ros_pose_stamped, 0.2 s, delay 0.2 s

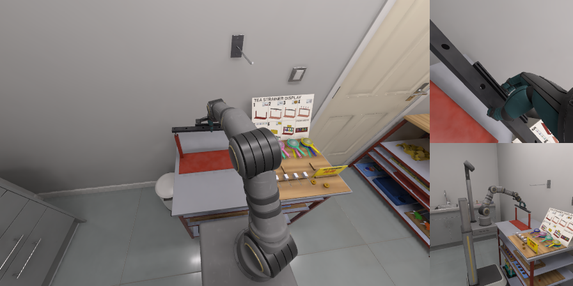R 598 88 1053, 1 0 -100, 100 0 1, 34, tips 13 15 105, 18 62 105, 4 62 106. Base. Head -8 47. Camera 19 149 1553, 67 -10 -73, -14 -99 0
pose: {position: {x: 0.5981, y: 0.0877, z: 1.0531}, orientation: {x: 0.709, y: 0.706, z: 0.005, w: 0.005}}
gripper: {position: 0.0343}
thumb: {thumb_x: 0.0134, thumb_y: 0.0150, thumb_z: 0.1047}
index: {index_x: 0.0177, index_y: 0.0616, index_z: 0.1054}
middle: {middle_x: 0.0040, middle_y: 0.0620, middle_z: 0.1056}
base: {forward: 0.0000, left: 0.0000, turn_left: 0.000}
head: {pan: -0.139, tilt: 0.821}

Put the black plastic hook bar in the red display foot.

pose: {position: {x: 0.5990, y: 0.0875, z: 1.0514}, orientation: {x: 0.709, y: 0.705, z: 0.004, w: 0.005}}
gripper: {position: 0.0197}
thumb: {thumb_x: 0.0148, thumb_y: 0.0399, thumb_z: 0.0977}
index: {index_x: 0.0170, index_y: 0.0453, index_z: 0.1013}
middle: {middle_x: 0.0041, middle_y: 0.0517, middle_z: 0.1025}
